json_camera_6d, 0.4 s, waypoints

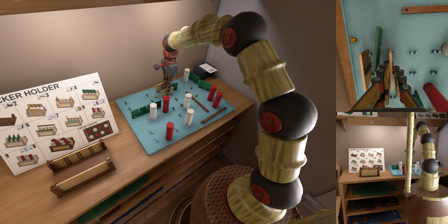R -2 -143 961, -6 69 72, 55 62 -56, 7. Base. Camera 1458, 7 -69 -72
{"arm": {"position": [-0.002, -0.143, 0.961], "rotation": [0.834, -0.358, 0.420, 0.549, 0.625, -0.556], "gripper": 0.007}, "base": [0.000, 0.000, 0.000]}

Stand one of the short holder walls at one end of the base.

{"arm": {"position": [-0.004, -0.158, 0.944], "rotation": [0.831, -0.361, 0.423, 0.552, 0.626, -0.550], "gripper": 0.000}, "base": [0.000, 0.000, 0.000]}
